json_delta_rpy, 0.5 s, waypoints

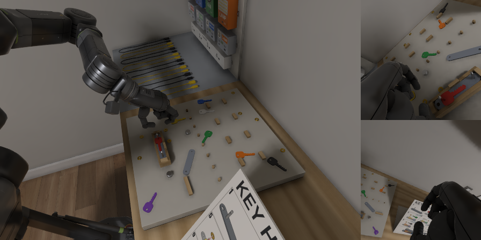R 298 45 563, 0 0 -100, 100 0 0, 11, tips 18 29 106, 17 65 108, 6 44 74, -10 40 66, -21 39 60. L 362 245 72, 0 0 -100, -98 -18 0, 15, tips 17 -26 107, 17 -68 108, 6 -43 73, -10 -41 63, -22 -40 57. Base. Camera 472 -204 533, -8 71 -70, 99 -1 -12

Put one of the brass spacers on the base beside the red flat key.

{"right": {"position": {"x": -0.3, "y": 0.2, "z": -0.1}, "grip": 0.12, "thumb": {"thumb_x": 0.2, "thumb_y": -0.7, "thumb_z": 0.1}, "index": {"index_x": -0.2, "index_y": 0.1, "index_z": 0.0}, "middle": {"middle_x": -0.1, "middle_y": 0.1, "middle_z": 0.7}, "ring": {"ring_x": -0.1, "ring_y": 0.8, "ring_z": -0.4}, "little": {"little_x": 0.5, "little_y": -0.3, "little_z": -0.2}}, "left": {"position": {"x": 6.5, "y": 25.5, "z": -26.0}, "rotation": {"roll": -0.1, "pitch": 0.0, "yaw": -4.7}, "thumb": {"thumb_x": 0.1, "thumb_y": 0.4, "thumb_z": 0.0}, "index": {"index_x": -0.2, "index_y": 0.0, "index_z": 0.1}, "middle": {"middle_x": 0.0, "middle_y": 0.1, "middle_z": 0.5}, "ring": {"ring_x": 0.0, "ring_y": 0.0, "ring_z": 2.6}, "little": {"little_x": 1.0, "little_y": 0.3, "little_z": 1.8}}, "base": {"forward": 0.0, "left": -0.1, "turn_left": 0.0}}
